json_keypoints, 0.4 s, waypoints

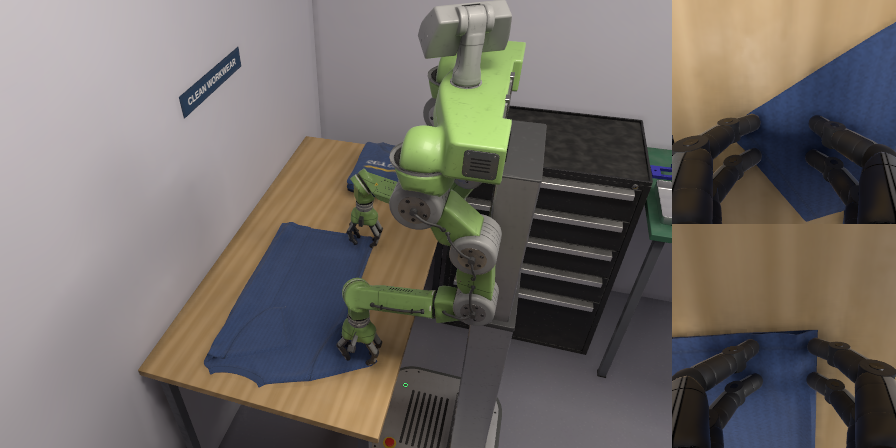R 353 -298 16, 0 0 -100, -100 0 0, 44, tips 19 -30 146, 18 30 147, -18 30 147, -18 -30 147. L 226 192 16, 0 -1 -100, 100 0 0, 44, tips 19 30 146, 18 -30 147, -18 -30 147, -18 30 147. Base. Camera -82 1158 1344, 27 -72 -63, -95 -32 -4
{"right": {"points": [352.8, -298.8, 136.1, 384.6, -298.0, 16.1, 320.9, -298.3, 16.1], "thumb": [18.8, -30.0, 146.4], "index": [18.4, 29.8, 146.7], "middle": [-18.4, 30.0, 146.6], "ring": [-18.4, -29.6, 146.5]}, "left": {"points": [226.1, 192.5, 136.3, 258.1, 191.6, 16.3, 194.1, 191.7, 16.3], "thumb": [19.0, 30.1, 146.4], "index": [18.4, -29.9, 146.6], "middle": [-18.4, -29.7, 146.6], "ring": [-18.4, 29.8, 146.5]}, "base": [0.0, 0.0, 0.000]}

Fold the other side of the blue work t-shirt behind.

{"right": {"points": [355.1, -297.9, 134.9, 366.0, -297.3, 14.9, 343.2, -297.4, 15.0], "thumb": [18.8, -8.7, 139.3], "index": [18.4, -1.7, 135.6], "middle": [-18.4, -0.4, 135.4], "ring": [-18.4, 0.7, 135.4]}, "left": {"points": [228.5, 192.2, 134.1, 239.9, 191.8, 14.1, 216.8, 191.9, 14.1], "thumb": [18.4, 8.7, 139.2], "index": [18.4, 0.5, 135.6], "middle": [-18.4, 1.6, 135.6], "ring": [-18.4, -1.2, 135.3]}, "base": [0.1, 0.0, 0.000]}
